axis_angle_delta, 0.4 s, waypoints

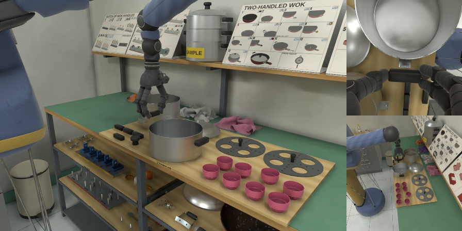R 647 -3 151, 0 0 -100, -100 0 0, 56, tips 0 -40 177, 15 38 178, -15 39 178. Camera -44 -806 473, 68 67 -31, 70 -71 0

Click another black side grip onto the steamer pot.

position: -0.1 -0.4 -3.4; rotation: 0.06 0.21 0.98 0.4; gripper: 4.2; thumb: 0.0 1.0 -0.2; index: 0.0 -0.6 -0.1; middle: 0.0 -0.9 -0.1
